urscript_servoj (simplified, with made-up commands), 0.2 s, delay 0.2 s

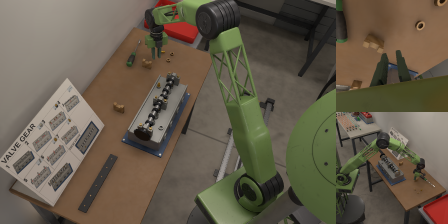R joints 0 41 88 2 61 8, 893 10 74, -18 2 -98, -16 -99 0, 21. Torso joints 548. Base. Camera -64 686 1205, 45 -39 -81, -53 -84 11
servoj([-0.0049, 0.7214, 1.5329, 0.0288, 1.0692, 0.1457])
rq_move(204)
set_torso([0.548])
set_base([0.000, 0.000, 0.0000])

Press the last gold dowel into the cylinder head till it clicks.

servoj([-0.0149, 0.8556, 1.3001, -0.1335, 1.3748, -0.2721])
set_base([0.000, 0.000, -0.0001])
